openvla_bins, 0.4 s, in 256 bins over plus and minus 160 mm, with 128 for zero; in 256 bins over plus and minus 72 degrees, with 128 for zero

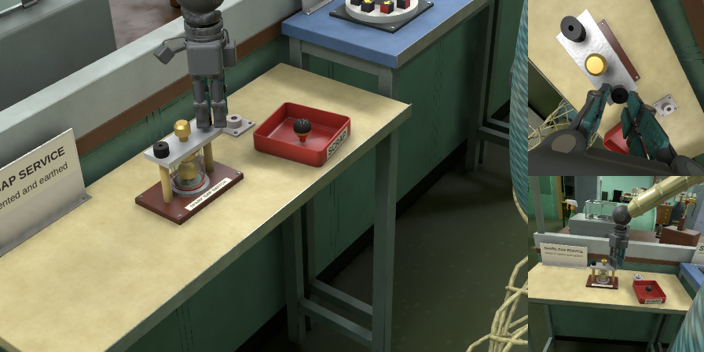R -90 -111 1522, 5 82 57, 1 -57 82, 30. Base. Camera 918, -6 -82 -58

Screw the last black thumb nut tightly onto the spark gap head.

124 123 135 124 63 83 68 128 128 128
